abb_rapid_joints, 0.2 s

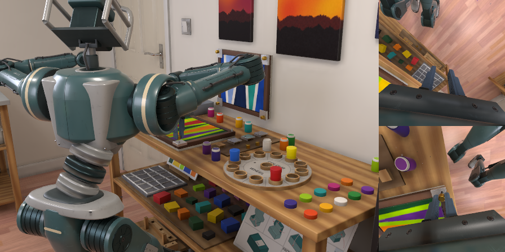R joints 108 38 -107 124 99 -78 25, 347 -117 61, -1 0 -100, -85 52 0, 15. L joints 114 74 -101 126 103 -96 51, 347 299 123, 0 0 -100, 1 100 0, 30. Torso joints 261. Base. Camera -944 -795 541, 86 42 -29, 43 -90 -3
T_ROB_R: MoveAbsJ [107.8,38.1,-106.6,124.5,99.1,-78.1,24.8], vmax, fine, tool0;
T_ROB_R: g_MoveTo 14.8;
T_ROB_L: MoveAbsJ [114.0,73.7,-101.0,125.6,102.6,-96.1,51.5], vmax, fine, tool0;
T_ROB_L: g_MoveTo 30.0;
Set_torso [261.5];
Set_base [0.0,0.0,0.0];

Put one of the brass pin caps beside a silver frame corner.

T_ROB_R: MoveAbsJ [107.4,38.6,-107.0,124.9,98.4,-77.9,24.8], vmax, fine, tool0;
T_ROB_R: g_MoveTo 0.0;
Set_base [0.1,0.0,0.0];
